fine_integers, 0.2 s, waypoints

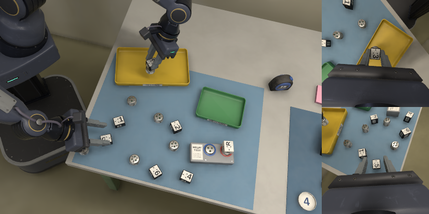R 495 258 71, 17 69 -71, 97 -24 0, 48. L 339 501 103, 0 -34 -94, -100 0 0, 29. Camera 808 243 865, -36 24 -90, 46 89 6
49487,25810,7070,-19952,-15591,-8267,4752,33939,50106,10309,20299,-20299,3528,2934

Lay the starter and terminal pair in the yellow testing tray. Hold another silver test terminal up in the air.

49500,25850,7073,-19964,-15583,-8272,4752,33266,50916,7763,20556,-20170,3591,0
